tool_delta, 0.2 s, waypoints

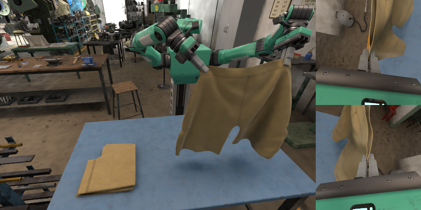R 172 205 566, 69 63 -37, 11 -59 -80, 4. L 497 197 604, -31 76 -57, -9 57 82, 4. Base. Camera 1564, -1 54 84, 100 1 0

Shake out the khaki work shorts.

R460448545491504493501 L476550557506499502501
